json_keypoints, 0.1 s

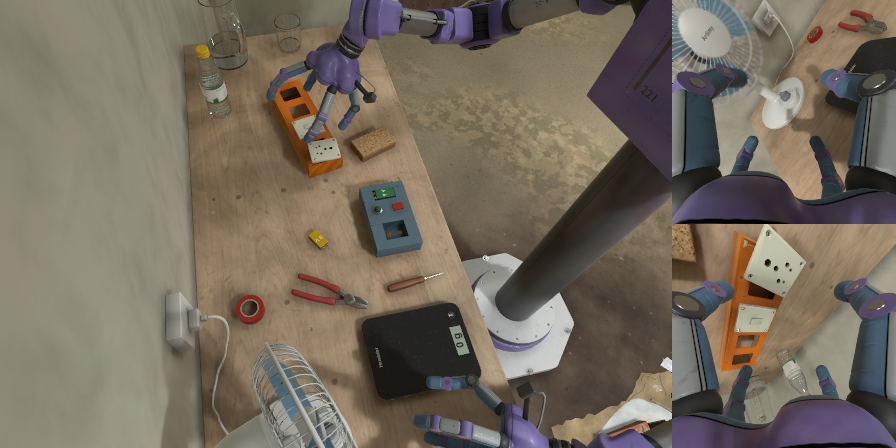R 638 -469 151, 51 -7 -86, 79 -36 50, 175, tips 0 -97 179, 98 0 179, 0 97 179, -97 0 179. L 709 278 131, 77 -58 -27, -60 -80 -1, 137, tips 0 79 179, 78 0 179, 0 -78 179, -78 0 179. Camera 884 283 947, -20 -46 -86, -92 39 0
{"right": {"points": [576.1, -460.4, 253.8, 560.6, -433.8, 102.3, 714.5, -503.5, 199.9], "thumb": [0.0, -97.4, 178.5], "index": [97.5, 0.0, 179.0], "middle": [0.0, 97.4, 178.9], "ring": [-97.1, 0.3, 179.0]}, "left": {"points": [616.3, 347.5, 162.6, 662.1, 215.5, 130.2, 756.2, 341.5, 131.4], "thumb": [0.0, 78.6, 179.0], "index": [78.3, 0.0, 179.1], "middle": [0.0, -78.3, 179.1], "ring": [-78.3, 0.0, 179.1]}}

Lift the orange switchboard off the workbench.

{"right": {"points": [581.5, -488.5, 253.3, 550.2, -481.5, 101.7, 722.2, -509.3, 191.6], "index": [97.2, 0.0, 178.9], "middle": [0.0, 98.1, 178.9], "ring": [-97.5, 0.3, 178.9]}, "left": {"points": [616.4, 347.4, 162.6, 662.2, 215.4, 130.1, 756.3, 341.5, 131.4], "thumb": [0.0, 78.4, 179.0], "index": [78.7, 0.0, 179.1], "middle": [0.0, -78.7, 179.1], "ring": [-78.7, 0.0, 179.1]}}
